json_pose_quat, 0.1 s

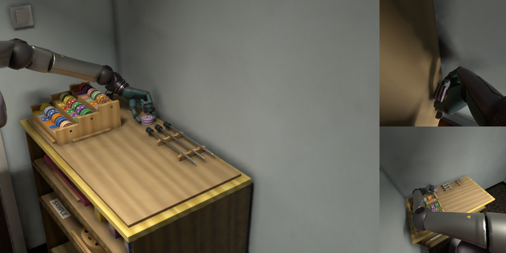R 679 83 26, -18 -80 -57, 98 -17 -7, 29, tips 15 16 124, 15 76 126, 6 43 75, -10 40 66, -22 39 60. Base. Camera -114 -1224 784, 54 70 -46, 79 -61 0
{"arm": {"position": [0.679, 0.083, 0.026], "rotation": [0.273, 0.668, 0.583, -0.374], "gripper": 0.029, "thumb": [0.015, 0.016, 0.124], "index": [0.015, 0.076, 0.126], "middle": [0.006, 0.043, 0.075], "ring": [-0.010, 0.040, 0.066], "little": [-0.022, 0.039, 0.060]}, "base": [0.000, 0.000, 0.000]}

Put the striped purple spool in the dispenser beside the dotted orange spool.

{"arm": {"gripper": 0.012, "thumb": [0.015, 0.020, 0.124], "index": [0.015, 0.069, 0.126], "middle": [0.007, 0.043, 0.075], "little": [-0.021, 0.039, 0.060]}}
